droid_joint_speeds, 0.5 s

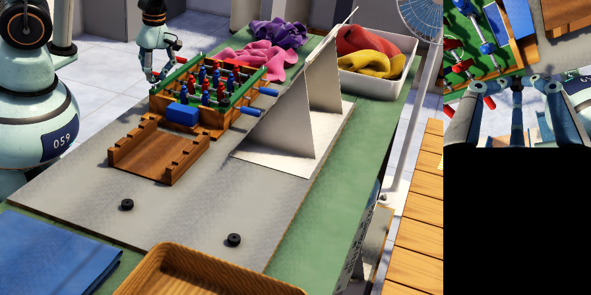R joints -44 3 140 -13 30 -166, 195 207 120, 0 1 -100, -76 -65 -1, 19, tips 0 -17 145, 15 8 146, -15 9 145. Torso joints 230. Base. Camera 885 -962 726, -32 79 -52, 91 41 6

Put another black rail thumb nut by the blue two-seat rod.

[0.01, 0.06, 0.00, -0.05, -0.05, 0.04, 0.97, 0.000, 0.000, 0.000, -0.001, -0.001, -0.002, -0.001, -0.003, 0.000, 0.000, 0.000, 0.000, 0.000]
